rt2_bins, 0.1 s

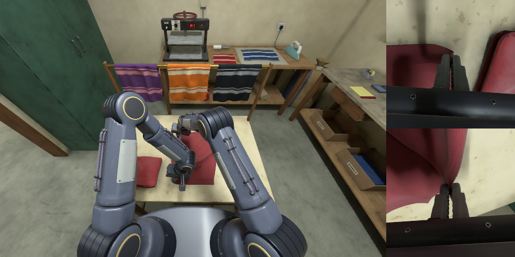R 626 98 857, 34 28 -90, 1 95 30, 5. L 333 102 853, 1 35 -94, 1 94 35, 3. Base. Head 0 50. Camera 51 1 1600, 64 0 -77, 0 -100 0

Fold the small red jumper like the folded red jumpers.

0 128 125 127 138 128 128 239 128 125 127 136 129 128 244 128 128 128 128 128
